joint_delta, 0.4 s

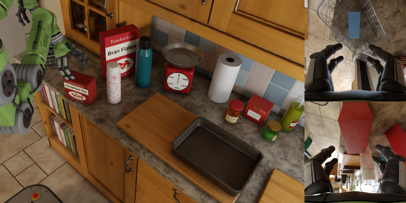R joints -42 12 72 25 74 164 117, 497 25 164, 16 -48 -87, 95 32 0, 99, tips 18 -57 146, 18 57 147, -18 57 147, -18 -57 147. L joints 26 21 84 10 116 153 -159, 537 424 227, 0 0 -100, 37 -93 0, 63, tips 18 40 146, 18 -39 146, -18 -39 146, -18 39 146. Torso joints 777. Camera -56 -811 903, 59 43 -69, 64 -76 7

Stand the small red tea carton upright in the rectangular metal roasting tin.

R501491434540600400610487t500506500i500493500m500493500r500507500 L500503501497499502499501t500500500i500500500m500500500r500500500 T498
